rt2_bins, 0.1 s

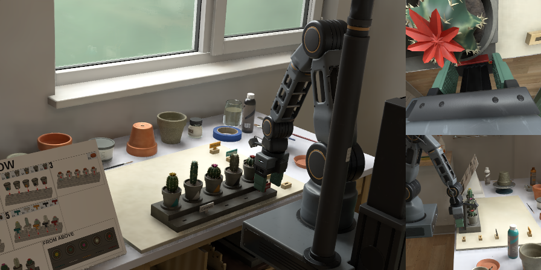R 331 -63 63, 7 0 -100, 1 -100 0, 61. Base. Camera -789 1238 846, 69 -63 -35, -65 -75 7

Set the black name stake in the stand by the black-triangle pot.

0 130 126 144 128 128 128 79 128 128 128
